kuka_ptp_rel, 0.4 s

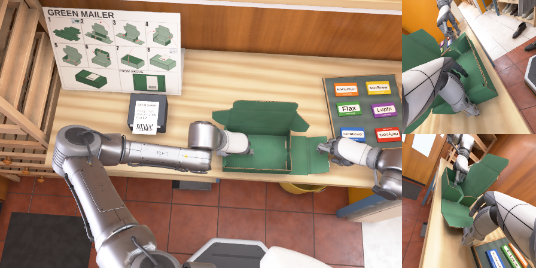R joints 39 74 -83 118 61 -2 -5, 498 -230 43, 14 28 -95, 42 85 31, 19, tips 16 26 122, 17 75 123, 7 47 80, -11 44 72. L joints 56 50 -94 116 43 -30 12, 493 64 18, 7 2 -100, -15 99 1, 59, tips 10 0 134, 17 -104 135, 7 -47 79, -11 -43 71. Torso joints 816. Base. Camera 128 143 1246, 33 3 -94, 7 -100 -1

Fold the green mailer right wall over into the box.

R: PTP_REL {A1 23.29, A2 -6.01, A3 -36.05, A4 -9.61, A5 -13.08, A6 23.29, A7 11.16}
R: GRIP(18.3)
L: PTP_REL {A1 -0.14, A2 -0.08, A3 -0.01, A4 -0.15, A5 -0.13, A6 0.06, A7 -0.02}
L: GRIP(39.4)
L: SET_thumb({thumb_x 0.8, thumb_y 0.1, thumb_z -0.5})
L: SET_middle({middle_x 0.0, middle_y -0.1, middle_z -2.9})
L: SET_ring({ring_x 0.0, ring_y 0.8, ring_z -1.3})
SET_torso({t1 1.4})
SET_base({forward 0.0, left 0.1, turn_left -0.06})
